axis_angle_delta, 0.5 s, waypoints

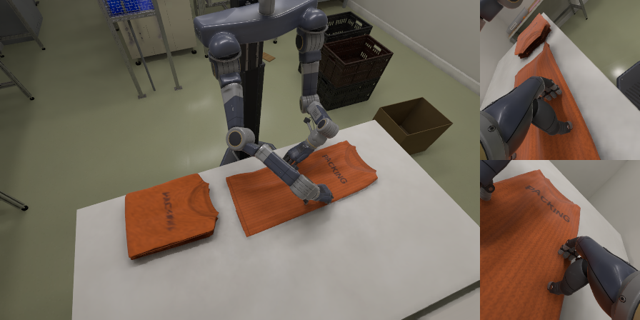R 615 -69 817, 1 1 -100, 13 99 1, 66, tips 15 6 124, 21 87 125, 4 86 125, -13 88 122, -27 87 110. L 417 -44 827, 0 0 -100, 12 99 0, 65, tips 15 -7 124, 21 -87 125, 4 -87 125, -12 -87 122, -28 -89 109. Base. Camera 868 -557 1748, -52 26 -81, 47 88 -1

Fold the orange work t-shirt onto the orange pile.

right position: 0.0 -0.1 -0.5; rotation: -0.70 0.71 0.13 0.2; gripper: 6.4; thumb: 0.0 0.2 0.1; index: -0.1 0.0 0.0; middle: 0.1 0.1 0.1; ring: 0.0 0.0 0.0; little: -0.1 0.3 -0.1
left position: 0.1 0.0 -0.3; rotation: 0.20 0.98 -0.05 0.1; gripper: 6.5; thumb: 0.0 0.0 0.0; index: 0.0 0.0 0.0; middle: 0.0 0.0 0.0; ring: 0.0 0.0 0.0; little: 0.0 0.0 0.0
base: 0.0 0.0 0.0
